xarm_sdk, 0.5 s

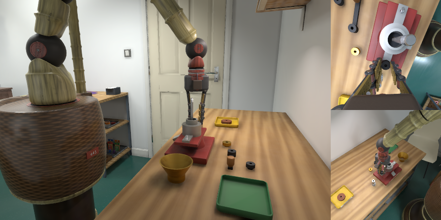R 519 269 110, 0 0 -100, -92 -39 0, 24. Base. Camera 755 -520 346, -42 88 -23, 91 42 -3
arm.set_servo_cartesian([519.2, 269.0, 110.2, -179.8, -0.1, -66.8])
arm.set_gripper_position(156)
base.move(0.0, 0.0, 0.0)

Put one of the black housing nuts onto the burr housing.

arm.set_servo_cartesian([518.9, 269.7, 108.2, -179.8, -0.2, -135.2])
arm.set_gripper_position(93)
base.move(-0.2, 0.2, 0.0)
